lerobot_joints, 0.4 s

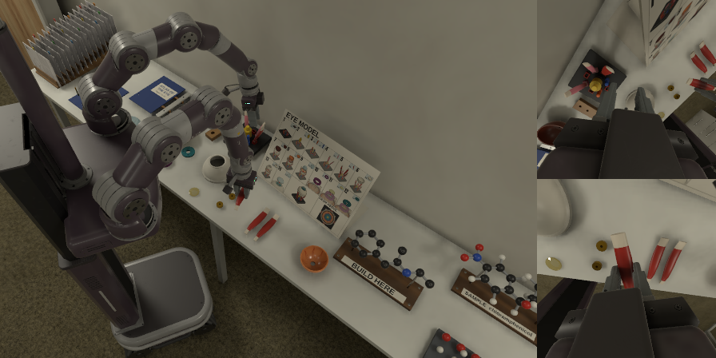R joints -23 52 24 91 3 12 -30, 419 -32 101, 1 2 -100, 77 -64 0, 25. L joints 7 46 25 69 19 38 -54, 553 204 204, 8 -20 -98, -54 -83 12, 35. Torso joints 835. Base. Camera 162 -811 1275, 25 55 -80, 93 -37 4
{"right_j1.pos": -23.3, "right_j2.pos": 52.2, "right_j3.pos": 23.6, "right_j4.pos": 90.8, "right_j5.pos": 2.9, "right_j6.pos": 12.1, "right_j7.pos": -30.1, "right_grip.pos": 26, "left_j1.pos": 6.9, "left_j2.pos": 45.8, "left_j3.pos": 24.8, "left_j4.pos": 69.3, "left_j5.pos": 19.3, "left_j6.pos": 38.2, "left_j7.pos": -54.1, "left_grip.pos": 37, "t1.pos": 835.0, "forward.pos": 0.0, "left.pos": 0.0, "turn_left.pos": 0.0}

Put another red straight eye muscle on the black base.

{"right_j1.pos": -23.2, "right_j2.pos": 32.4, "right_j3.pos": 42.5, "right_j4.pos": 84.7, "right_j5.pos": 47.3, "right_j6.pos": 19.6, "right_j7.pos": -99.1, "right_grip.pos": 19, "left_j1.pos": 6.3, "left_j2.pos": 36.2, "left_j3.pos": 28.4, "left_j4.pos": 82.1, "left_j5.pos": 28.6, "left_j6.pos": 33.8, "left_j7.pos": -26.2, "left_grip.pos": 37, "t1.pos": 835.0, "forward.pos": 0.0, "left.pos": -0.1, "turn_left.pos": 0.0}
